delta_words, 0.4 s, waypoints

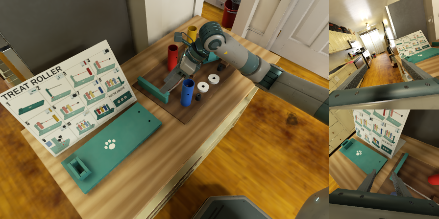R 5 598 500, -55 83 -6, 23 22 95, 59. L -191 505 -246, -69 7 72, 71 22 67, 128. Base. Camera 1623, 0 84 54, 100 0 0

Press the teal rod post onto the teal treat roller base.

R left 16 down 39 away 27 tipaway 2 cw 14 tipright 13 close 11 L right 0 tipaway 0 B500500500
